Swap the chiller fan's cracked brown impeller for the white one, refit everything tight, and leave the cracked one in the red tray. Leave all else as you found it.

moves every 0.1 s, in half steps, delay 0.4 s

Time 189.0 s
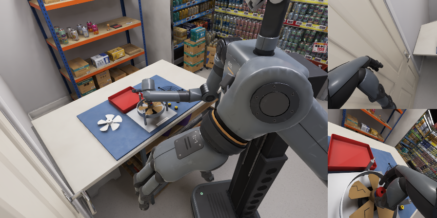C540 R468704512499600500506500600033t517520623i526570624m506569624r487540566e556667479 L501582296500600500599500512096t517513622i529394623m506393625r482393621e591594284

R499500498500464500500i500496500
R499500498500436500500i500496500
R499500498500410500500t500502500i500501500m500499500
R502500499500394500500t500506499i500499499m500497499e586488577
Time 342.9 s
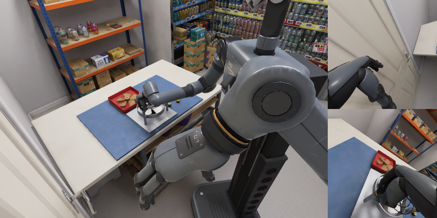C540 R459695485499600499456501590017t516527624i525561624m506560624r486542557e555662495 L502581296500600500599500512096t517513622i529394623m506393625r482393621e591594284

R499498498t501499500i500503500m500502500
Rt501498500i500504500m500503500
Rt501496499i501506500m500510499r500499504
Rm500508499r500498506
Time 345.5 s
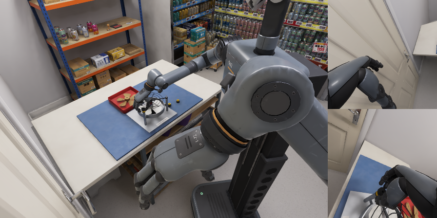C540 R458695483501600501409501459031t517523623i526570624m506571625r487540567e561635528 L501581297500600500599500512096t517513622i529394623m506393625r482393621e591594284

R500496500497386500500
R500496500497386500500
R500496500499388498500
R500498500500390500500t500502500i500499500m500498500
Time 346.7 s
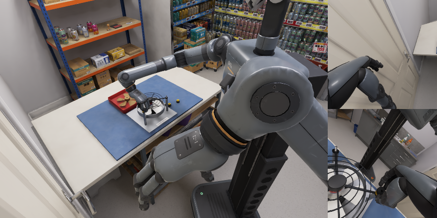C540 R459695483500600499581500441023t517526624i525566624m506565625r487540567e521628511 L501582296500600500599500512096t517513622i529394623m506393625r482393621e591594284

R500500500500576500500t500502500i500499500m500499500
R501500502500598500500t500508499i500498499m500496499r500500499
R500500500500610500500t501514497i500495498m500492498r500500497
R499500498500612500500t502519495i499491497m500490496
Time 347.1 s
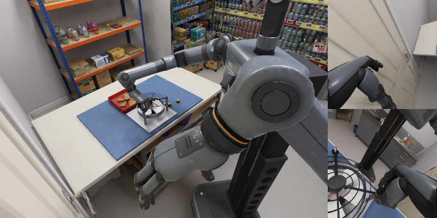C540 R459695483500600500577500436021t517524624i525562625m506561625r487540567e521628511 L501581296500600500599500512096t517513622i529394623m506393625r482393621e591594284

R499500498500610500500r500500497
R498500501500610500500t503518495i499490497m500490496r500500497
R499500498500604500500r500500497e577496531
R499500498501596502500r500500497e567520510
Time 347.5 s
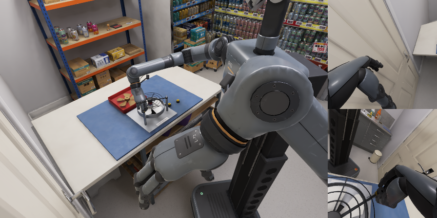C540 R459695483500600500519500402018t516527624i525561624m506561625r487540565e535629522 L501581297500600500599500512096t517513622i529394623m506393625r482393621e591594284

R499500498501594502500
R499500498500594500500i499491497r500501497e554566474
R499500498501596502500
R497498500501604502500
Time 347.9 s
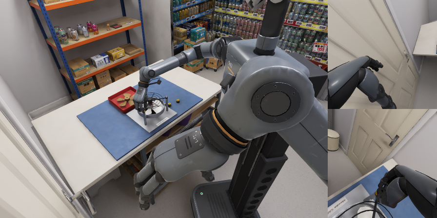C540 R458695484501600500442501418016t517527623i525560624m506560625r487540562e552627530 L501581296500600501599500512096t517513622i529394623m506393625r482393621e591594284

R497498500501610502500r500501499
R498498501503612500500
R498498501504612499500
R498498501504612499500r500501499
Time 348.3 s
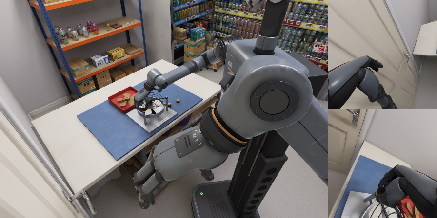C540 R458695484501600499403501476016t517527624i525560624m506560625r487541558e563640525 L501581297500600500599500512096t517513622i529394623m506393625r482393621e591594284

R500498500503606500500
R500498500503586500500e447520424
R500498500502562499500t501512497i500495498m500494497
R502498499502534499500t500503500i500499500m500498500
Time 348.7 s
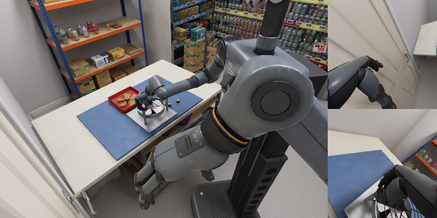C540 R458695485500600499417501555016t517527624i525560624m506560625r487542557e562657506 L501581297500600500599500512096t517513622i529394623m506393625r482393621e591594284

Rt500499500i500501500m500501500
Rt501499500i500501500m500501500
Rt501498500i500502500m500502500
Rt501498500i500502500m500502500
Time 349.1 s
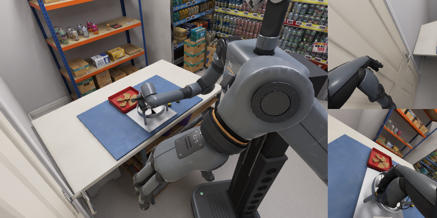C540 R459695485499600499462500593016t517527624i525560624m506560625r486543556e552663490 L501581296500600500599500512096t517513622i529394623m506393625r482393621e591594284

Rt500495500i501508500m500509500r500499503
R499500498t500497500i501508500m500509499r500499505
Rt500500499i501505500m500506500r500499505
Rt500502500m500501500r500499506
Rr500499505
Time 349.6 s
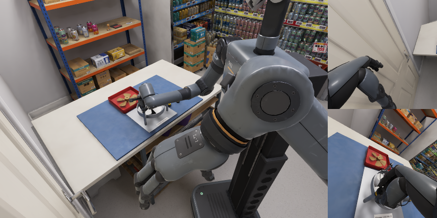C540 R459695484499600500471500596022t517524624i525563625m506563625r486543556e551663489 L501581297500600500599500512096t517513622i529394623m506393625r482393621e591594284

Rr500499504
hold
hold
R501500502500474500500
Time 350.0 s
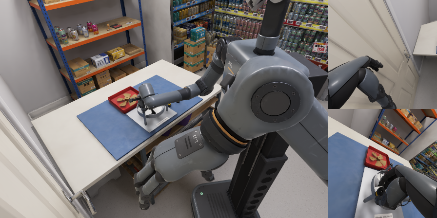C540 R459695484500600500471500596032t517522623i526570625m506571625r487541562e550663489 L501581297500600500599500512096t517513622i529394623m506393625r482393621e591594284

R501500502500446500500
R501500502500420500500e547480575
R501500502500400500500
R502500499500390500500
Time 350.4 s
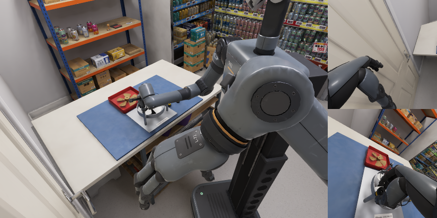C540 R459695484500600500469500595031t517523624i526570625m506570625r487540566e550663489 L501581296500600500599500512096t517513622i529394623m506393625r482393621e591594284

R500498497497388500500e536438596
R500498497497388500500
R500498497498390501500
R500500497497394500500
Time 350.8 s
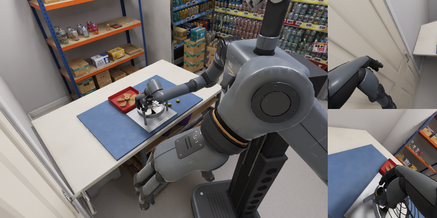C540 R458695485500600500418500557030t517523624i526570625m506570625r487540566e560659503 L501581297500600500599500512096t517513622i529394623m506393625r482393621e591594284

R502500499497398500500
R500498503497402500500
R500496506497406500500
R500496503497406500500
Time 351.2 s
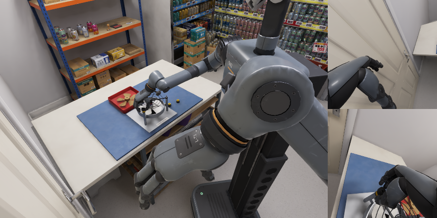C540 R458695484501600501403501478030t517523624i526570625m506570625r487540566e565644522 L501581297500600500599500512096t517513622i529394623m506393625r482393621e591594284

R500498500497396500500
R500496500497390500500
R502496499497388500500
R500498500497388500500
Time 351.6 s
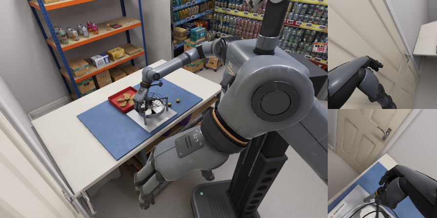C540 R458695484500600501442501419030t517523624i526570625m506570625r487540566e554626531 L501581297499600500599500512096t517513622i529394623m506393625r482393621e591594284

R501498502500388500500
R501496502502398499500t500506500i499495500m500494500
R500496500502416499500
R500498500502442499500t500506500i499494500m500494500
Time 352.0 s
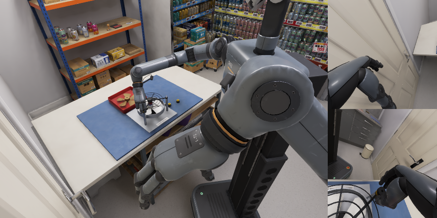C540 R459695483499600500520500402030t517523624i526570625m506570625r487540566e537628524 L501581297500600500599500512096t517513622i529394623m506393625r482393621e591594284

R502498499502472499500t500500499i499494500m500494500
Ri499494500m500494500
Ri500499499m500497499
R500498500500512500500t500510498i500497498
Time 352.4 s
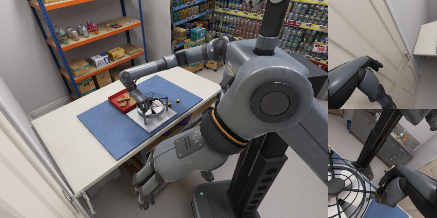C540 R459695483499600499574500432024t517526624i525567625m506566625r487540566e522628512 L501582296500600500599500512096t517513622i529394623m506393625r482393621e591594284

R498500501500536500500t501518496i500495498m500496497r500500497
R500500500500564500500t502523494i499492497m500493496e533500535
R502500499500590500500t503520495i499491498r500500497
R503500497500604500500m500492497r500500497
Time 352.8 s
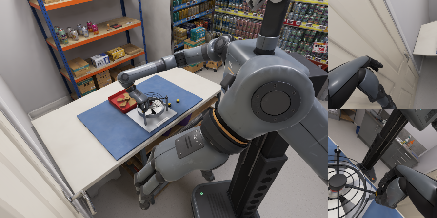C540 R459695483500600500581500441020t517525624i525562625m506561625r487540566e520628510 L501581297500600500599500512096t517513622i529394623m506393625r482393621e591594284

R502500499499610498500r500500497
R502500499499612498500t503519494i499491497r500500497
R502502499500612500500
R500502497500608500500r500501497
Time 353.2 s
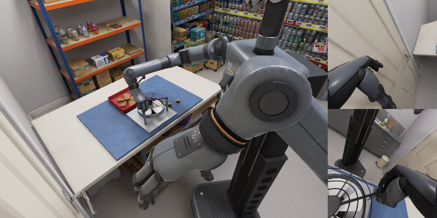C540 R459695483500600500539501408017t516528623i525562625m506561624r487540563e528628517 L501581297500600500599500512096t517513622i529394623m506393625r482393621e591594284

R500502497500600500500e571510520
R499502496500594500500e565536501
R499502496501594502500r500501499
R497500497501596502500e552576462
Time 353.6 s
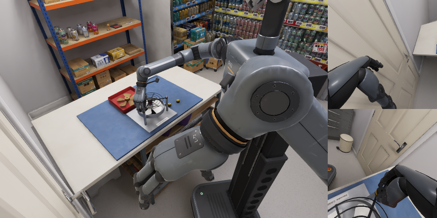C540 R458695484501600500458501409017t516528623i525562625m506561624r487540560e546627528 L501581297500600500599500512096t517513622i529394623m506393625r482393621e591594284

R497500497501600502500
R496500498501608502500
R497500500503610500500t505519494r500501499
R497500500503612500500
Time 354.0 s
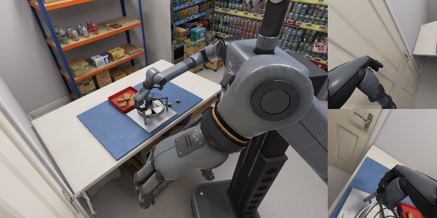C540 R458695484501600500409501459017t516528623i525562624m506561624r487542557e560632529 L501581297500600500599500512096t517513622i529394623m506393625r482393621e591594284

R496500501503614500500
R497498500504612499500e441546403
R497498500503596497500
R497498500502576499500t503518495m500495497
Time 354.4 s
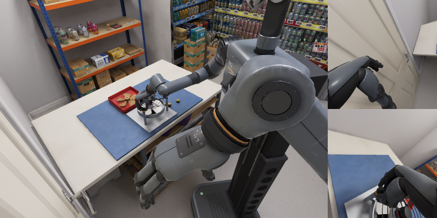C540 R459695485500600498407501537017t517528623i525562625m506561624r486543557e565652514 L502581297500600500599500512096t517513622i529394623m506393625r482393621e591594284

R497498500503548500500t501508498i500496499m500497499
Rt501500500i500501500m500500501
R497498500502504499500t501499500m500501500
Rt501499500i500502500
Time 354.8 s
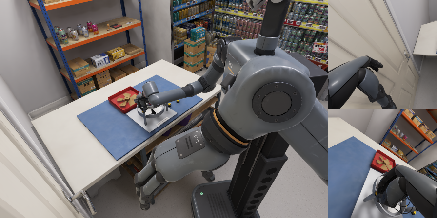C540 R459695484500600499457501590017t517528624i525562624m506560624r486543556e555662495 L502581296500600500599500512096t517513622i529394623m506393625r482393621e591594284

R499500498t501499500i500502500m500502499
Rt501497500i500504500m500504500
Rt500496500i501506500m500509500r500498504
Rt500497500m500507500r500497506
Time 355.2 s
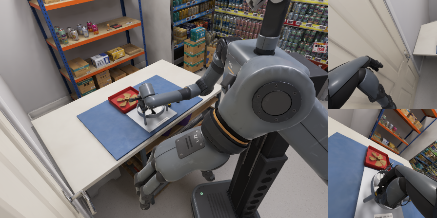C540 R459695485499600499471500596021t517525624i525563625m506561625r486543556e551663489 L502581297500600500599500512096t517513622i529394623m506393625r482393621e591594284

Rt499500500m500504500r500498508
Rt500502500
Rr500500504
Rt500501500
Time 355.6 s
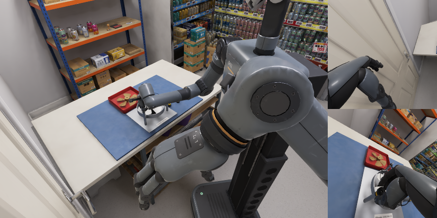C540 R459695484500600500471500596030t517522624i525568625m506568624r487542558e550663489 L501581296500600500599500512096t517513622i529394623m506393625r482393621e591594284

hold
Rr500500501
hold
R500500500500482500500
R500500500500456500500
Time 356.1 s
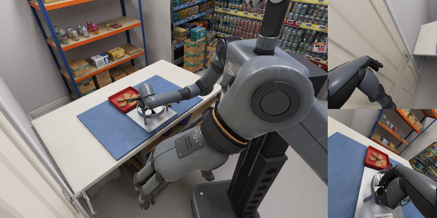C540 R459695484500600500471500596030t517523624i526570625m506570624r487540566e550663488 L501581297500600500599500512096t517513622i529394623m506393625r482393621e591594284

R501500502500428500500e543482571
R501500502500404500500
R501500502498392501500
R502500499497388500500e542442596
R500498497497388500500
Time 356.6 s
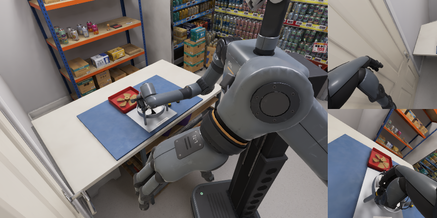C540 R458695484500600500457500590030t517523624i526570625m506570624r487540567e553663492 L501582296500600500599500512096t517513622i529394623m506393625r482393621e591594284

R499498496498390501500
R500498497498392501500
R502500499497396500500
R501500502497400500500
